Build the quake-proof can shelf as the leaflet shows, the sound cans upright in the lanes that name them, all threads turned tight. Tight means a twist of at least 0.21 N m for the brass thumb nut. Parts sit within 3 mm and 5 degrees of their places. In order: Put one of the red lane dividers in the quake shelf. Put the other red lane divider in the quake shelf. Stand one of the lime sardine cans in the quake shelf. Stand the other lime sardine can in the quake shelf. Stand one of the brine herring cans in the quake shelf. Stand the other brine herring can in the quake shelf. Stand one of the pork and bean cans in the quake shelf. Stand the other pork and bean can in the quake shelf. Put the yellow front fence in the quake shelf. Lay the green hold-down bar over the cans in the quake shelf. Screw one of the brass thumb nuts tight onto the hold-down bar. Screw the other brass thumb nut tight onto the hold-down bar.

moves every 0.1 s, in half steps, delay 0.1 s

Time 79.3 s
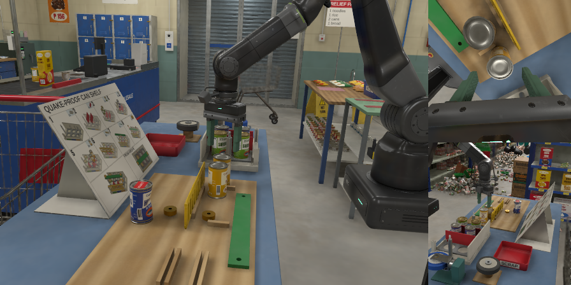C518 R509576480500600500418500557075e574453464

hold
R502516499
R502534499
R502548499
R500554500
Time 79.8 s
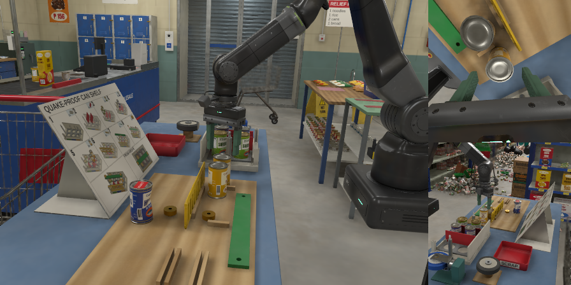C518 R509583480500600500418500557075e570456464

R502550499
R502538499500500500460
R504518499500500500460
R502504499500500500460
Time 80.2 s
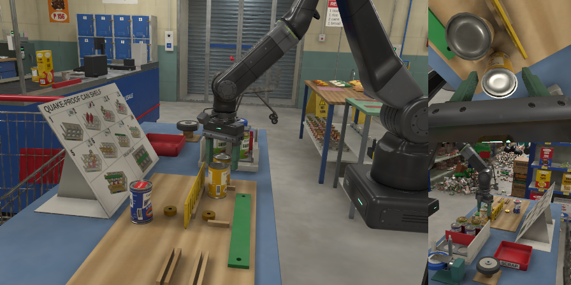C518 R509591480500600500418500557075e564460464

hold
R502498501500500500460
R502498501500500500490
R502498501500500500490
R502498499500500500490
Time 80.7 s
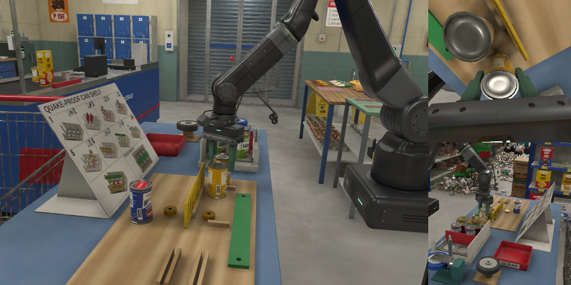C518 R509591480500600500418500557052e564460464

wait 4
R502478501
R501452504
R501420512
R503398524
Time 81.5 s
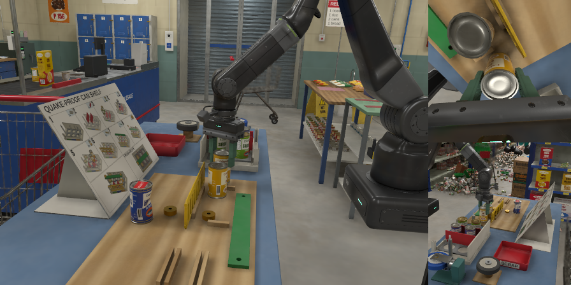C518 R509584480500600500418500557052e570455465

R503392547
R504400572
R506420592
R507438608
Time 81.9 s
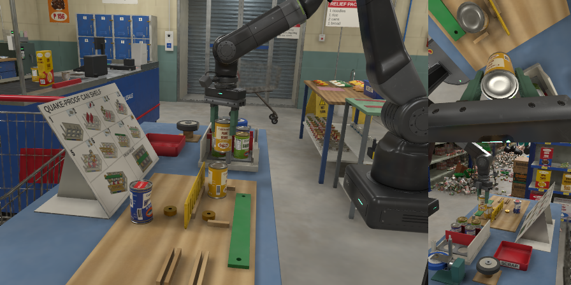C518 R509562493500600500418500557052e581449471

R507458617
R507474623
R508486625
R508492625
